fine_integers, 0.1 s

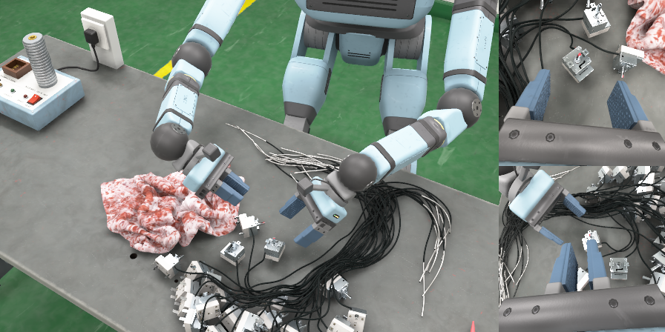R 821 -148 163, 17 85 -50, 96 -25 -10, 16. L 805 -30 76, 43 -63 -64, -83 -56 0, 73. Camera 1585 116 1041, -68 -21 -70, -26 97 -4
82090,-14752,16305,-18246,-13341,-9558,1580,80521,-3046,7569,22403,-11901,10459,7300

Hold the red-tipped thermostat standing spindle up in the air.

83275,-13929,15503,-18150,-13462,-9603,1580,80676,-3305,7508,22411,-11869,10486,7300
